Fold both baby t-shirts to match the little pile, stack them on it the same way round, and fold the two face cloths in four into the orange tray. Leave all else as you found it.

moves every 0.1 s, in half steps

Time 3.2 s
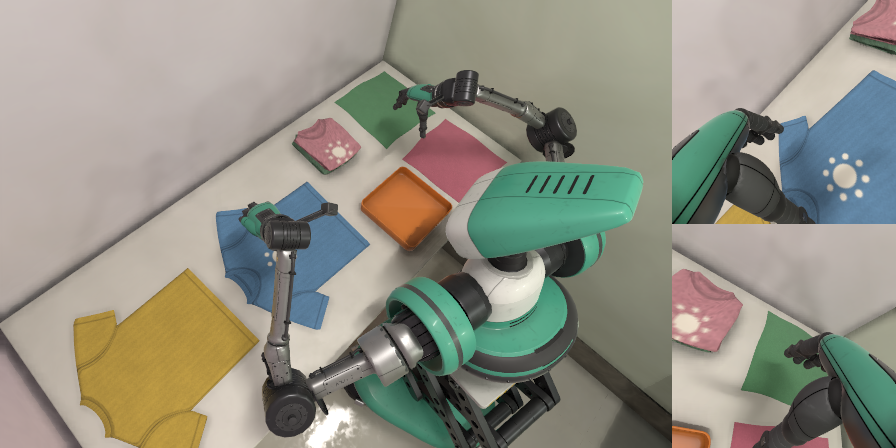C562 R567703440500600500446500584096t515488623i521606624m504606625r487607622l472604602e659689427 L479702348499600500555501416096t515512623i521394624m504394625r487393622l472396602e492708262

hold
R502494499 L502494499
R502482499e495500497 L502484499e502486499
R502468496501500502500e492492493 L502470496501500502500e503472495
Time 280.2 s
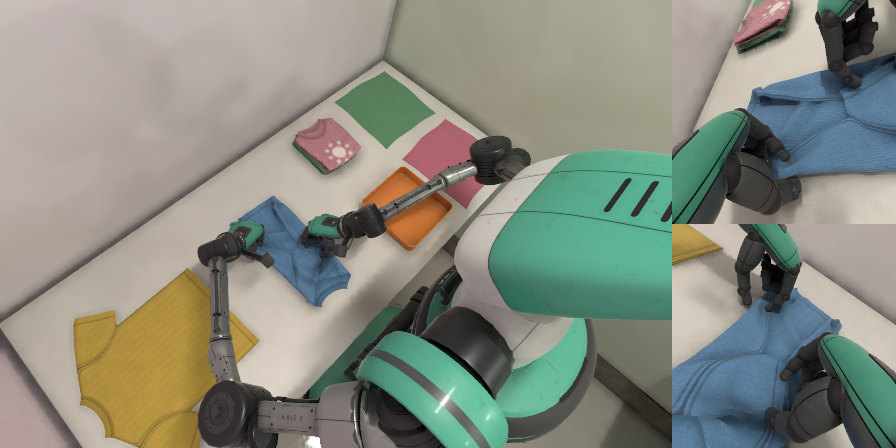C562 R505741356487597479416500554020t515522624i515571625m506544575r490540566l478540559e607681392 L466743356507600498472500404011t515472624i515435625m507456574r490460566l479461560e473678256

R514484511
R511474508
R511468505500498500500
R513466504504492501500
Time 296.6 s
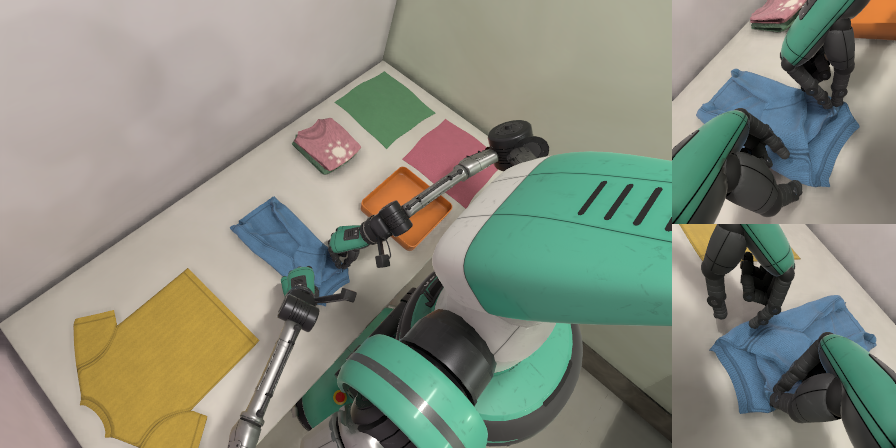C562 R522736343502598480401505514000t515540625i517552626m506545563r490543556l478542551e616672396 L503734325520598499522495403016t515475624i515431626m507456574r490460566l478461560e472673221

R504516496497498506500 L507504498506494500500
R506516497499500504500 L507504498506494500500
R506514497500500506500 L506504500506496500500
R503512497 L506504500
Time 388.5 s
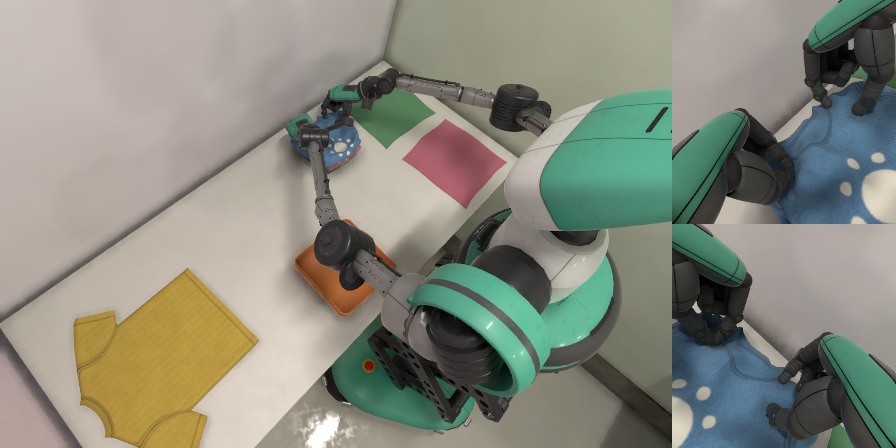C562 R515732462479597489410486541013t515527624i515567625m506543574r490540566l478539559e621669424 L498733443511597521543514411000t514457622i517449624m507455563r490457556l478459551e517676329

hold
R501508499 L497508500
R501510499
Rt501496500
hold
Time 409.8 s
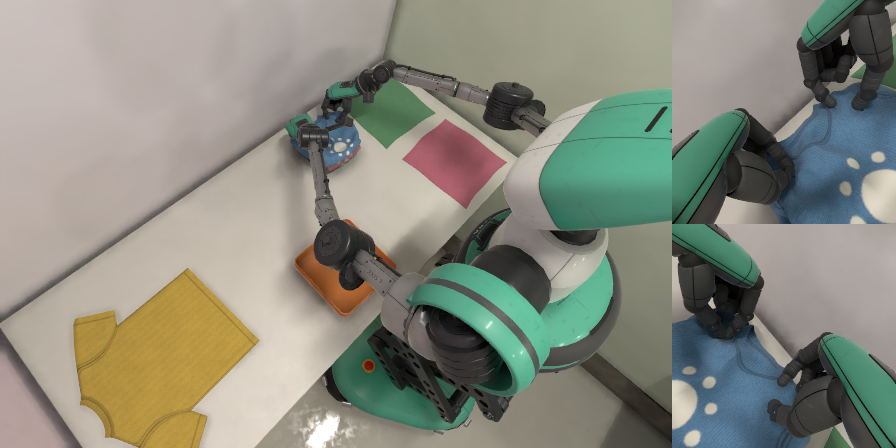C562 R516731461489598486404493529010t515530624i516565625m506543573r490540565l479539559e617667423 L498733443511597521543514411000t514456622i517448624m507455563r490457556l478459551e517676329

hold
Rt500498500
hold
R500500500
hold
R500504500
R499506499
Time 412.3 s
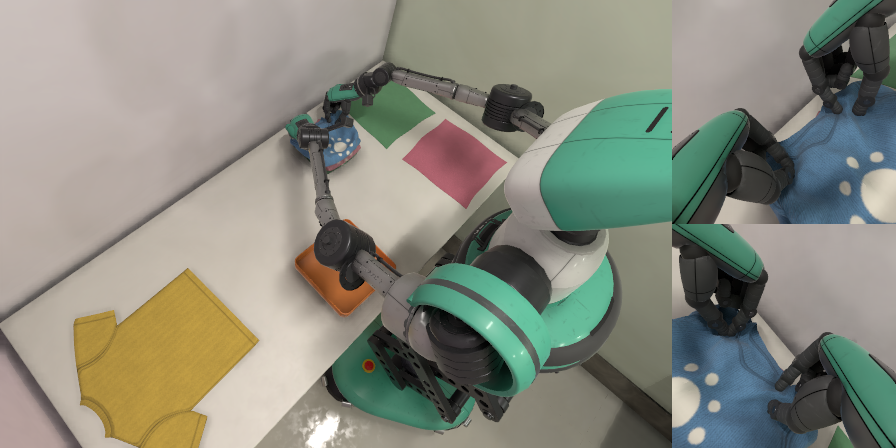C562 R515733461489598486404493529003t515532625i516556626m506543574r490540566l479539560e616668423 L498733443511597521543514411000t514456622i517448624m507455563r490457556l478459551e517676329

Rt500502499
Ri501494499
R499508501i501494498
hold
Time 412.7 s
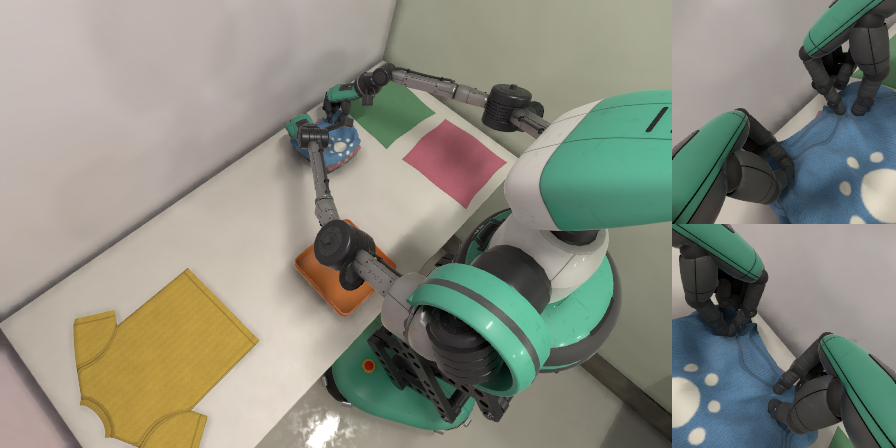C562 R515733461489598486404493529001t515532625i517552626m506543574r490540566l479539560e616668423 L498733443511597521543514411000t514456622i517448624m507455563r490457556l478459551e517676329

R500506500t501509498i501493498m500500499
Rt502521494i503483493m500500497r500500498l500501498
Rt503531487i505473485r500500497l501500497
Rt503532486i506471483m500500497
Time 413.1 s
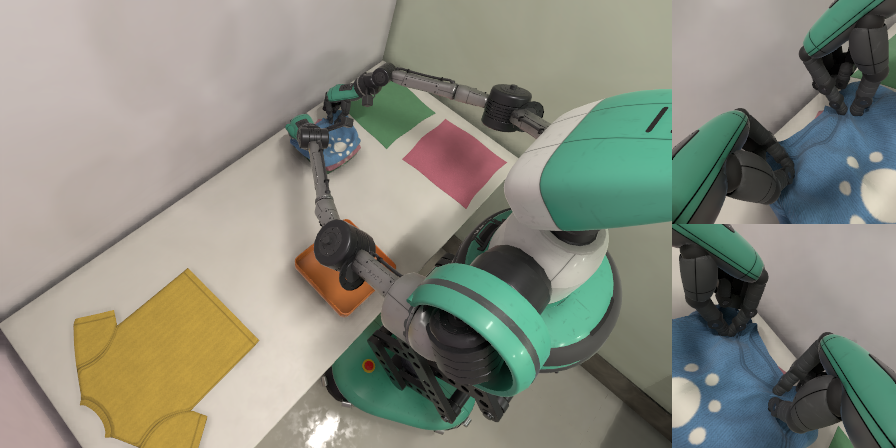C562 R515733461489598486404493529000t515534624i517549625m506543572r490540564l479540558e616668423 L498733443511597521543514411000t514456622i517448624m507455563r490457556l478459551e517676329

Ri506471484m500500497r500500497l501501497
Rm500500497r500500497l501500498
Rm500500497l500500498
R500508500t503533486i506470483m500500497r500500497l500500498
Rm500500497l500500498
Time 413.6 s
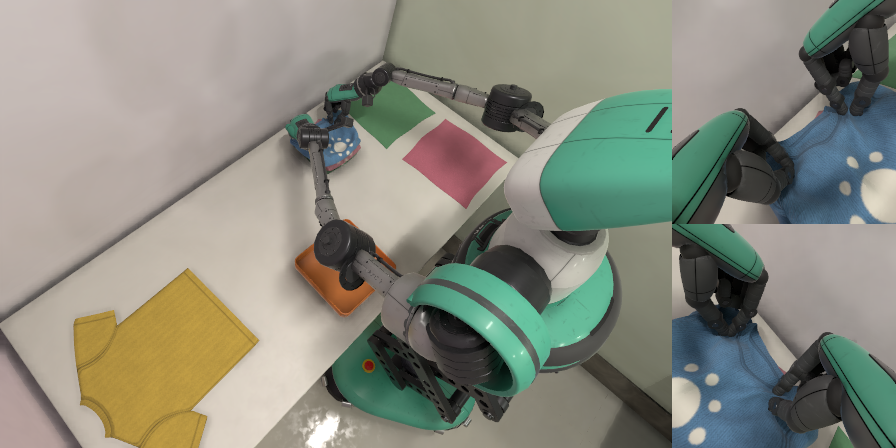C562 R515733461489598486404493529000t515534624i517549625m506543568r490540560l479540554e616668423 L498733443511597521543514411000t514456622i517448624m507455563r490457556l478459551e517676329

R500506500m500500497r500501497l500501498
Rt504533485i507469482m500500497l500501498
Rm500501498r500501498
Rm500501498r500501499
Rl500501499
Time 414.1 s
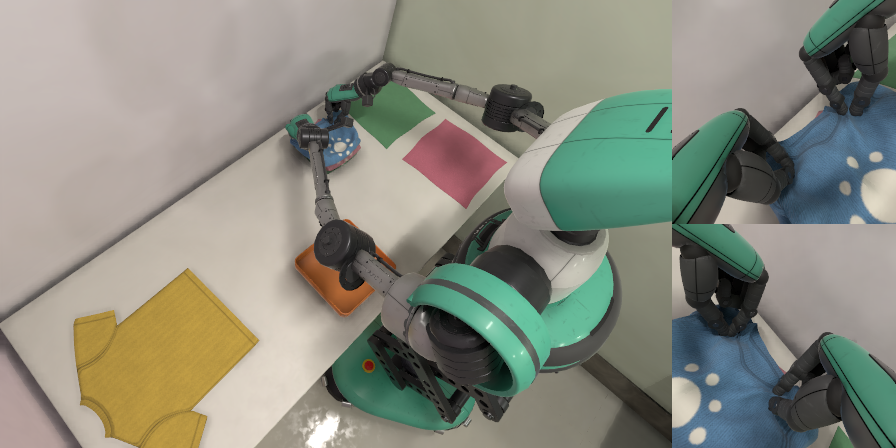C562 R515733461489598486404493529000t515534625i517549625m506545563r490541557l478541551e616668423 L498733443511597521543514411000t514456622i517448624m507455563r490457556l478459551e517676329

Rm500501499r499501499
Rr499501499
Rr500501499
Rr500502499
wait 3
L499500501t504478490i505524487
Lt503489495i503514493m500500502r500501502l500500501
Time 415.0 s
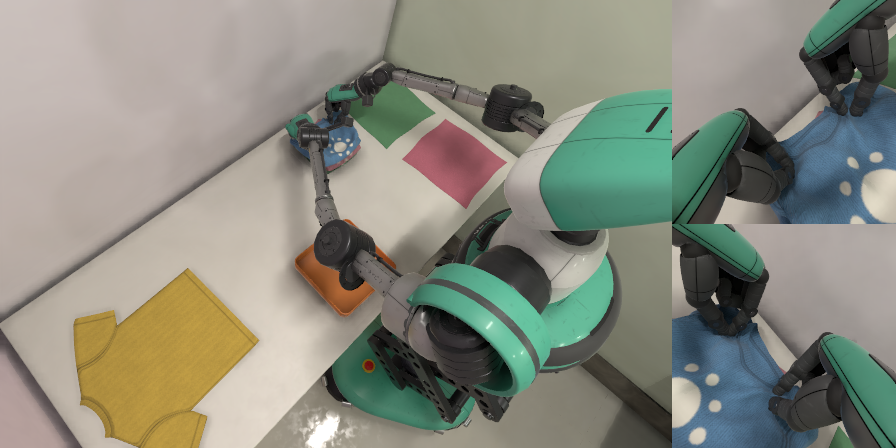C562 R515733461489598486404493529000t515534625i517549625m506545563r490543556l478542551e616668423 L498733443511597521543514411000t514457622i517448624m507455563r490457556l478459551e517676330

L499496499t501507501i500496500m500501507r500502506l500501503e490492499
L499492499497498500500t500518502i497484501m500500508r501503507l501502507e487488499
L499488499t500520503i497483502r500501507l501501504
L501486501497498500500t500519502i497487502m499500506
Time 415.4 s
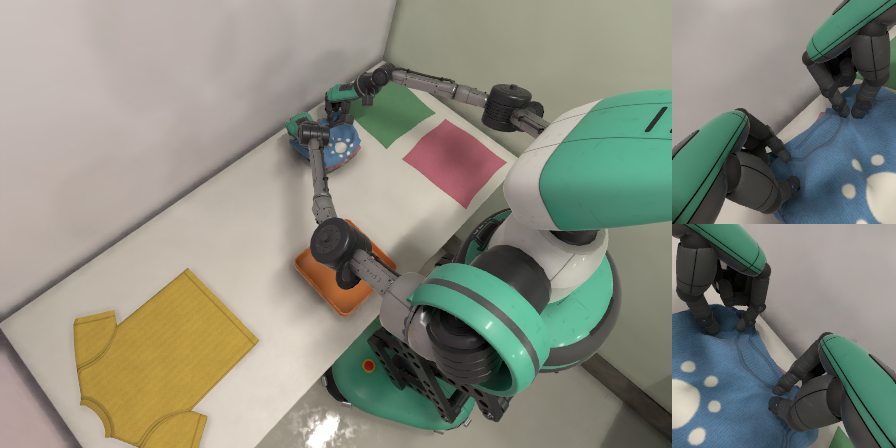C562 R515733461489598486404493529000t515534625i517549625m506545563r490543556l478542551e616668423 L498731443511597519544513411012t515472624i516434625m507455571r490460564l479460557e515674329

L500488500497498500500t500513501r500500502l500500502
L500490500496498499500t500508500i499499500r500500502
L499494499t500500499
L501494499497498500500t500496500l500500501
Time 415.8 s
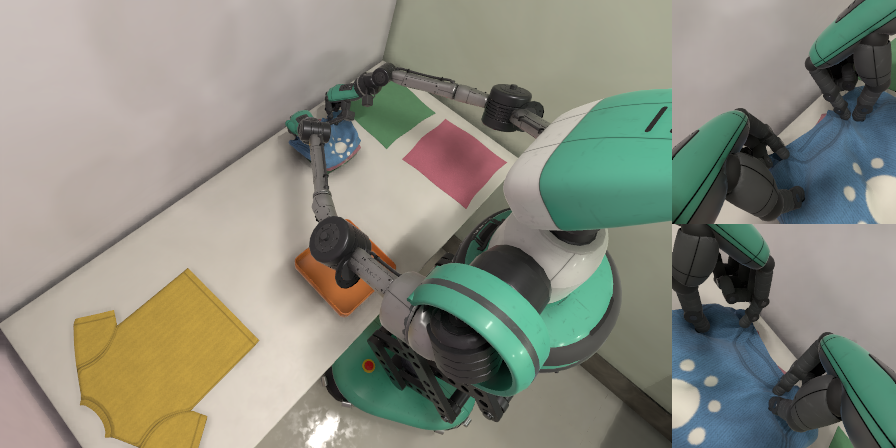C562 R515733461489598486404493529000t515534625i517549625m506545563r490543556l478542551e616668423 L498729443511598517545511411021t515480624i515431626m506456574r490460566l478460559e515673330

L500498497497496500500t500495500
L501498496496494501500t500496500
L501500496496494501500
L501500496497496500500
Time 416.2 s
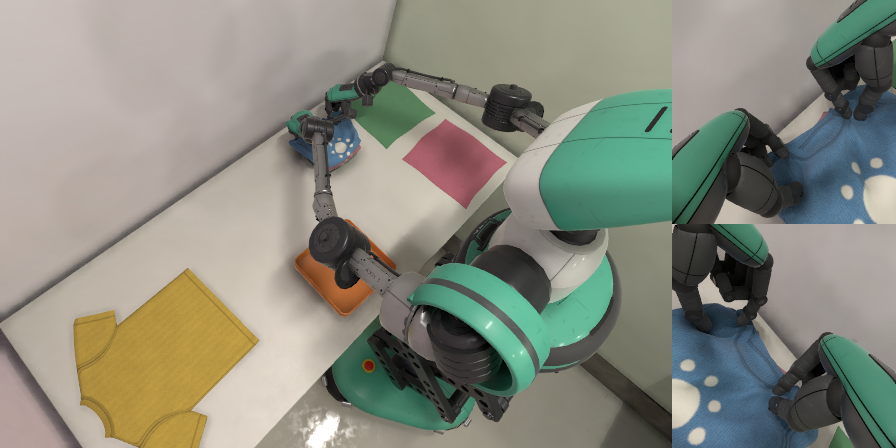C562 R515733461489598486404493529000t515534625i517549625m506545563r490543556l478542551e616668423 L498729442510598515548509413017t515476624i515431626m506456574r490460566l478460559e514673329

L500502497
hold
hold
L501504501
L501506501
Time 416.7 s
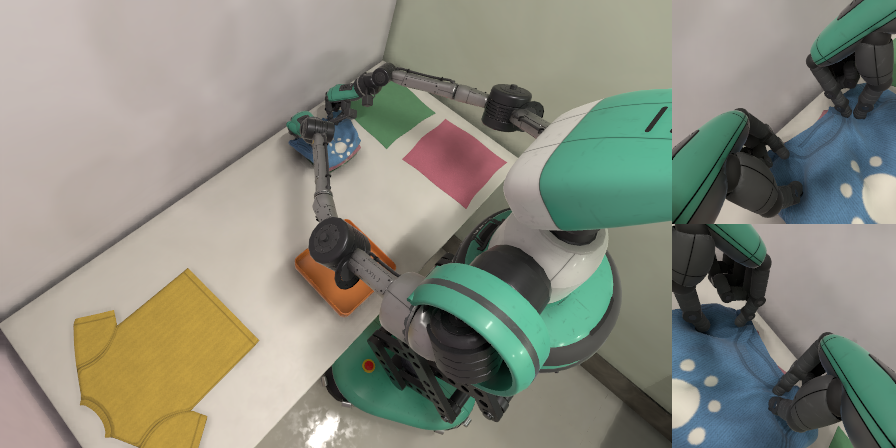C562 R515733461489598486404493529000t515534625i517549625m506545563r490543556l478542551e616668423 L498729442510598515549508413017t515475624i515431626m506456574r490460566l478460559e514674329

L501508501
L499510501
L500510500
L500510500
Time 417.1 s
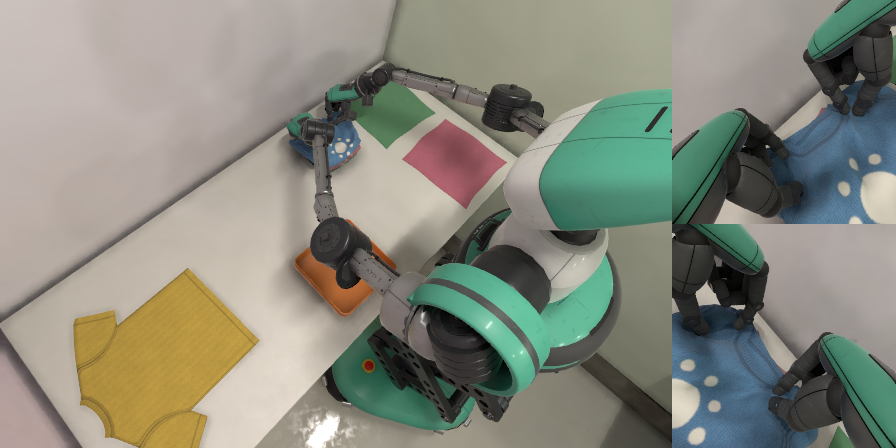C562 R515733461489598486404493529000t515534625i517549625m506545563r490543556l478542551e616668423 L499731442510598515549509413016t515475624i515431626m506456574r490460566l478460559e515674329

hold
hold
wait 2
L500502503
L500504503
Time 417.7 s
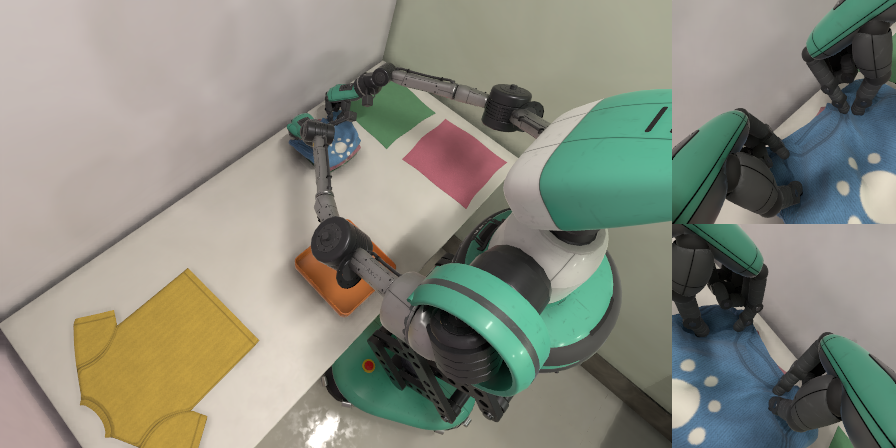C562 R515733461489598486404493529000t515534625i517549625m506545563r490543556l478542551e616668423 L499731442510598515549508413016t515475624i515431626m506456574r490460566l478460559e515674330

L500504503
L500506500
L500506500t500500501
hold
L499506501
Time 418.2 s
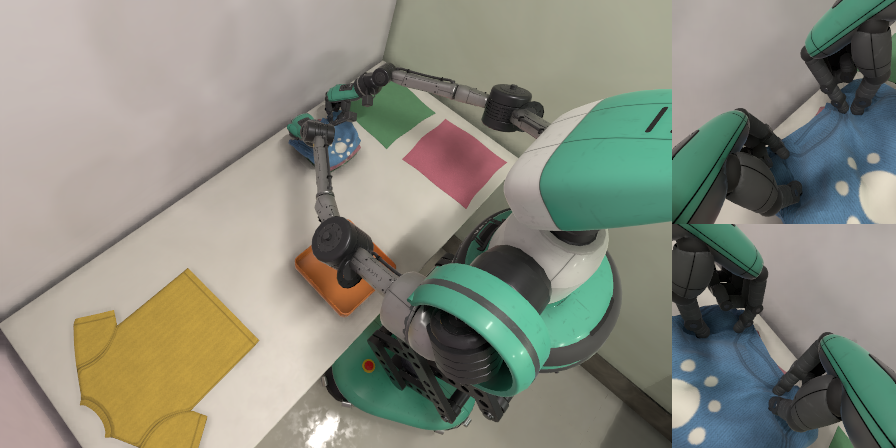C562 R515733461489598486404493529000t515534625i517549625m506545563r490543556l478542551e616668423 L499732442510598515549509413016t515475625i515431626m506456574r490460566l478460559e516674330

hold
L499508501t500501500
hold
hold
L500508500
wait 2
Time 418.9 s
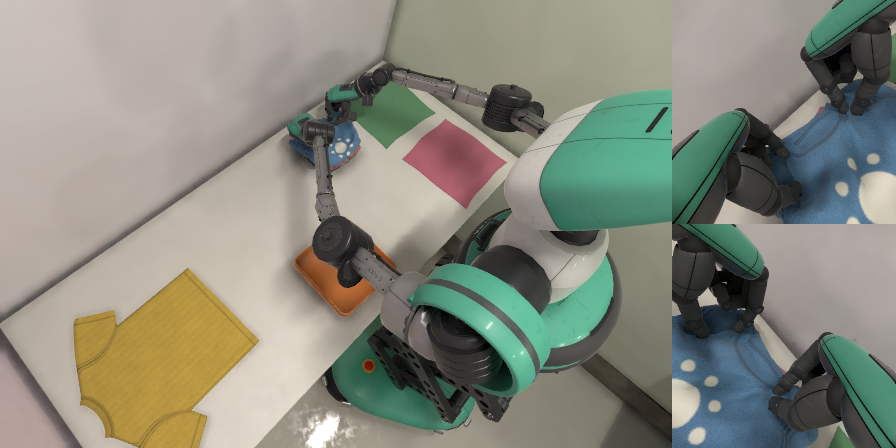C562 R515733461489598486404493529000t515534625i517549625m506545563r490543556l478542551e616668423 L499732442510598515548508413016t514475625i515431626m506456574r490460566l478460559e516674330

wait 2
Lt501499500i500501500
Lt501494500i500506500
hold
Lt500495500i500506500
Lt500495500i500507500
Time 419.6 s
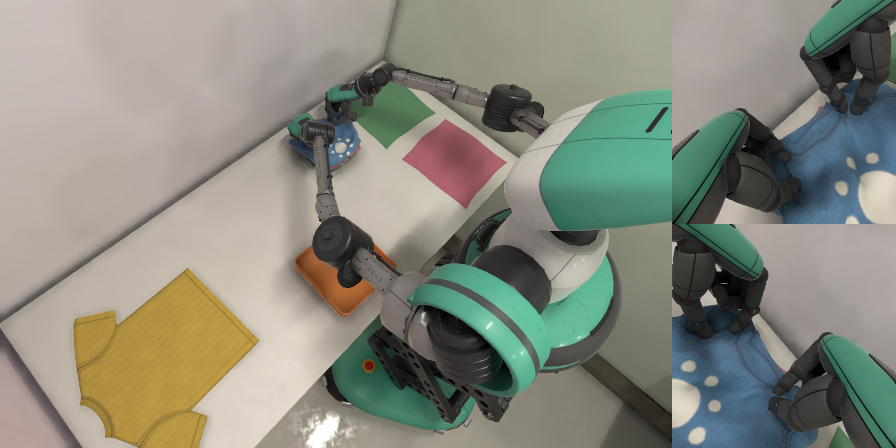C562 R515733461489598486404493529000t515534625i517549625m506545563r490543556l478542551e616668423 L499732442510598515548508413009t515471625i516437626m506456574r490460566l478460559e516674330

Lt500494500i500506500
L499508501i501507500
Lt500493499i501507499
Lt500497499i501507499
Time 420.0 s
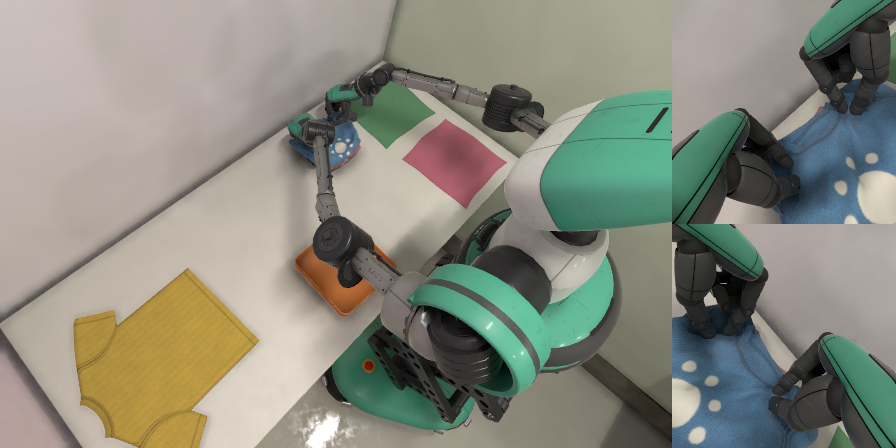C562 R515733461489598487404493529000t515534625i517549625m506545563r490543556l478542551e616668423 L499732442510598515549508413001t515467625i516446626m506456574r490460566l478460559e516674330

Li501506499
hold
Li501504499
hold
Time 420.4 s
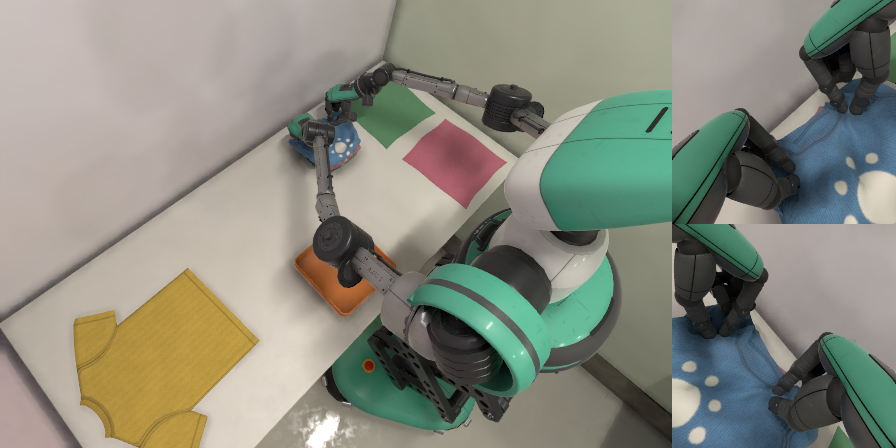C562 R515733461489598486404493529000t515534625i517549625m506545563r490543556l478542551e616668423 L499732442510598515549508413000t515467625i517451625m506456574r490460566l478460559e516674330

Lt501491498i501505498m500500499r500500499
Lt502480493i503516493m501500497r500500497l501500498
L499508501t503470487i505524486
Lt503472487i505525486m500500497r500500497l501499497
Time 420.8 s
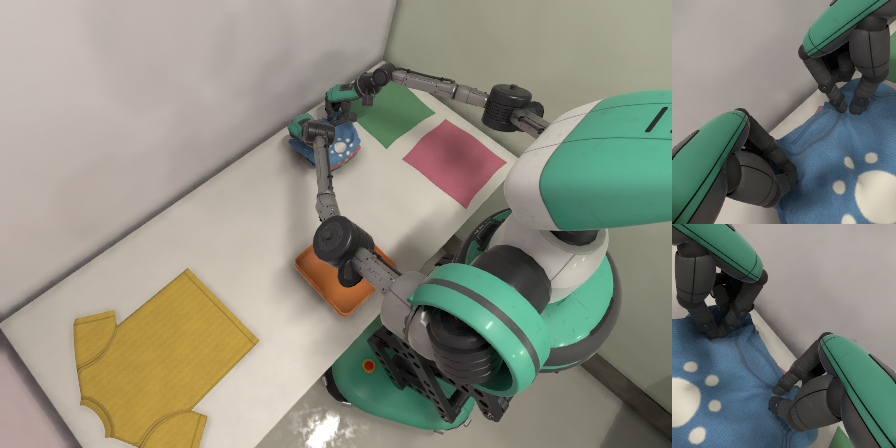C562 R515733461489598486404493529000t515534625i517549625m506545563r490543556l478542551e616668423 L499732442510598515548508413000t515462623i518454624m507456572r490460564l479460557e516674330

L497506500i505525485m500500497r500500497
Lt504472487m500500497r500500497l500500498
L497508500i505526485m500500497r500500497l500500498
Lm500500497r500500497l500500498
Lt504471487m500500497l500499498
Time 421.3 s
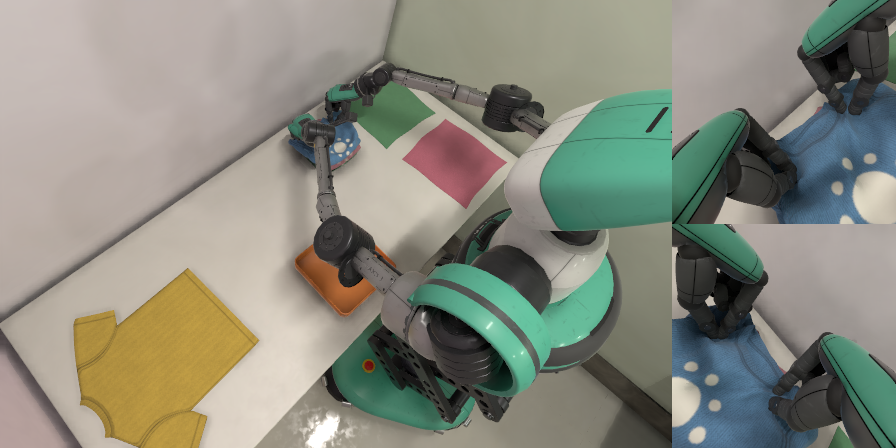C562 R515733461489598486404493529000t515535625i517549625m506545563r490543556l478542551e616668423 L499732442510598515548509413000t514462623i518455624m506456567r490460560l479460554e516674330

Lt505469486i506527483m500500497r500499497l500499498
Lm500500497l500499498
Lt505469486m500500497l500499498
L494510500m500499498r500499499
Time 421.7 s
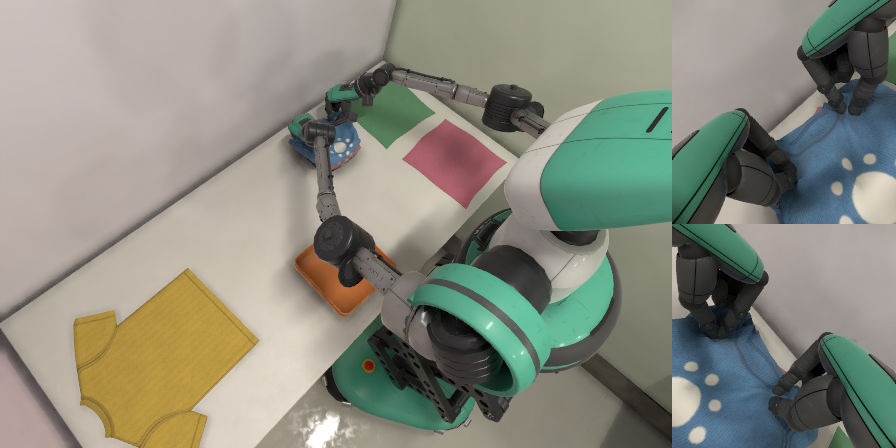C562 R515733461489598486404493529000t515535625i517550625m506545563r490543556l478542551e616668423 L499732442510598515548509413000t514462624i518455624m506456563r490459557l478458551e516674331

hold
L496508499r500499499
R499508501 Lr499499499
hold
Lr500499499
hold
Lr500499500
L496510499
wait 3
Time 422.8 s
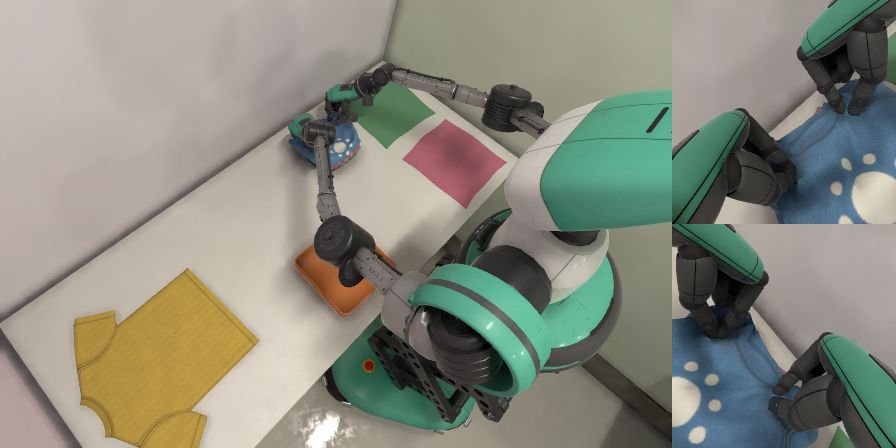C562 R515733461489598486404493529000t515534625i517549625m506545563r490543556l478542551e616668423 L499732442510598515548509413000t513462624i518454624m506455563r490457556l478458551e517674331

hold
L497500500t505470486i505526484
L496498499t504481492i503514492m500501503r500501502l501501502
L494492500t502499498i499493500m500502507r500502506e489490497
L497488500t502512501i497480503m500501507r500501506l501502507e486486497
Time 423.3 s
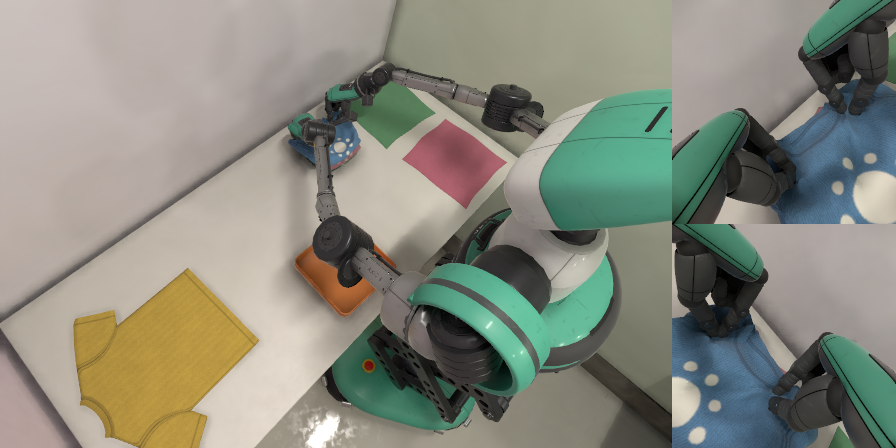C562 R515733461489598486404493529000t515534625i517549625m506545563r490543556l478542551e616668423 L499732442510598515549508413000t514461623i517452624m506456566r490458558l479459552e516673330

L499484501t502515501i498480501m500500506r500501504
L503488503t501512502m500500505r500500502l500501505
L507492510503502494500r500500502l500501503
L510494515504504490500m500500502r500500502
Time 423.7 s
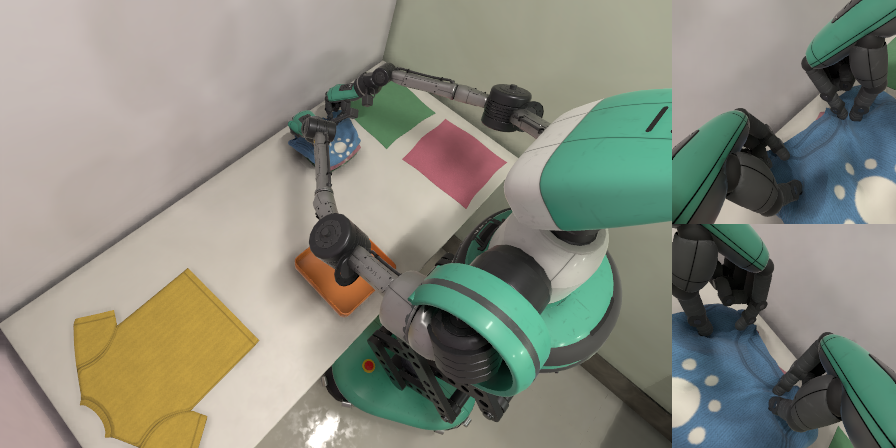C562 R515733461489598486404493529000t515534625i517549625m506545563r490543556l478542551e616668423 L500729443511598516548509413014t515474625i515433625m506457573r490459563l479461559e515672330

L510498518504506487500m500500501r500500502e510484518
L513500518503506489500r500500502e512480520
L507502513503504491500e509486514
L504506507501504493500r500501501e506494508
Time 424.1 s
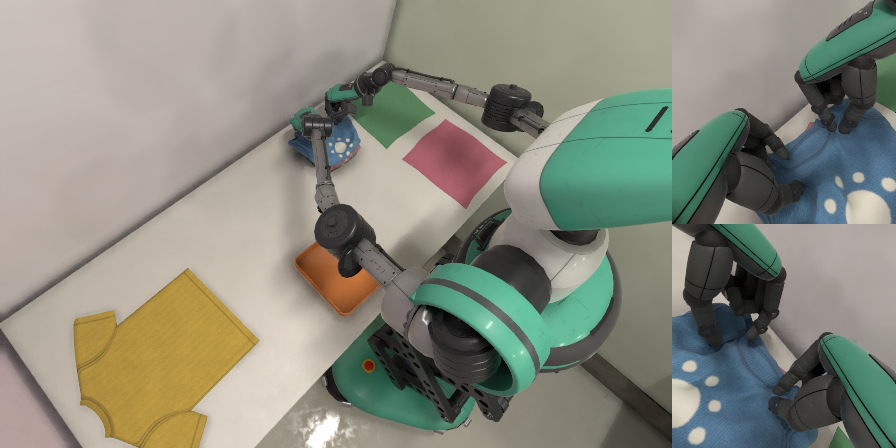C562 R515733461489598486404493529000t515534625i517549625m506545563r490543556l478542551e616668423 L503729446519597518546507411015t515475625i515432625m506457574r490459565l479461560e517669334

L499510501e503496506
L499516501e506498506
L499516501e507498504
L500516500e507498504
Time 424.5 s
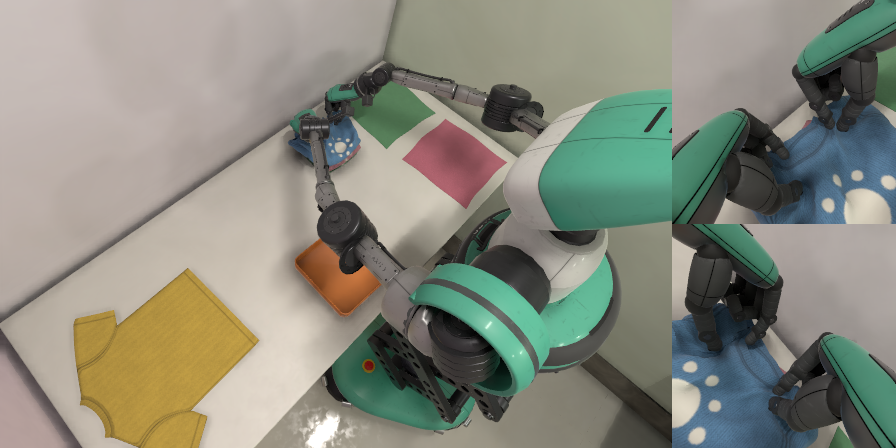C562 R515733461489598486404493529000t515534625i517549625m506545563r490543556l478542551e616668423 L503731446521596518545506411015t515475625i515432625m506457574r490460566l479461560e518668335

hold
L499506501
hold
Lt499500499
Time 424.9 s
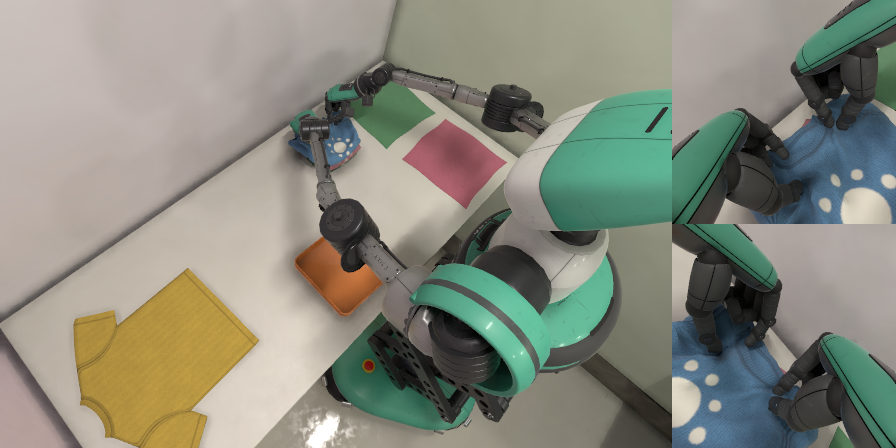C562 R515733461489598486404493529000t515534625i517549625m506545563r490543556l478542551e616668423 L503732447521596518545506411015t515475625i515432625m506457574r490460566l479461560e519668336

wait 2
Lt500499500
L499506499t500495499i500504499m500500499r500500499l500500499
Lt501490498i501508498m500500497r500500497l501500497
Lt501488498i501510498
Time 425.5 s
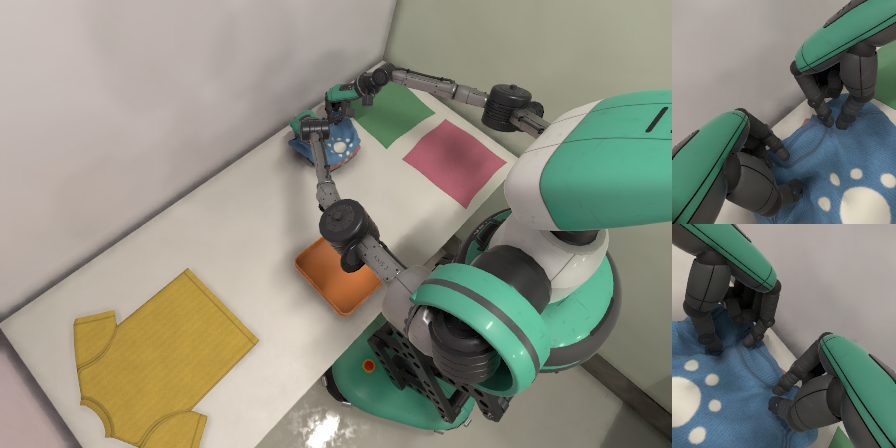C562 R515733461489598486404493529000t515534625i517549625m506545563r490543556l478542551e616668423 L503732446521596517545506411011t515472623i516436624m507457573r490460565l479461559e518668335

L499506501m500500497r500500497
Lt500496500i500503500m500500497r500500497l501500497
L500504503t499500501i499499501m500500497
Lt499501501i499498501m500500497r500500497
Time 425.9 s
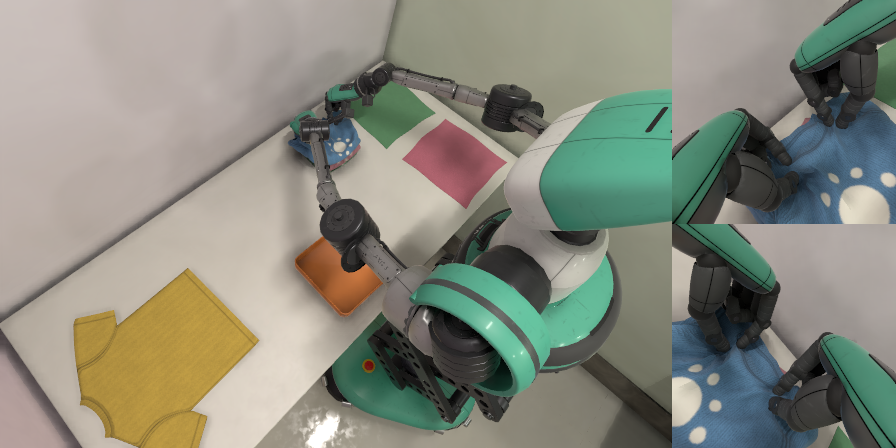C562 R515733461489598486404493529000t515535625i517550625m506545563r490543556l478542551e616668423 L503733446521596517545506411001t516465623i516441624m507457569r490460561l479461555e519668336

L499506501t499501501m500500497r500499498l500499499
Lm500499499r500498499
L500506500t499501501i500498501m500500501r500499501l500499501
Lt499502501m500500503r500500502l500500502
